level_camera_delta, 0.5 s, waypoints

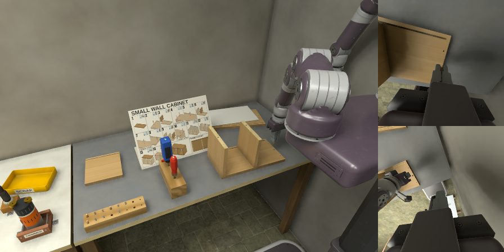R 638 537 1005, 0 100 -1, 98 0 18, 0. L 443 783 992, 0 100 0, 93 0 38, 6. Base. Camera 1659, -1 57 82, 100 2 0

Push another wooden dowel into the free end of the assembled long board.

R500500500 L505503486500500500494 B500500500
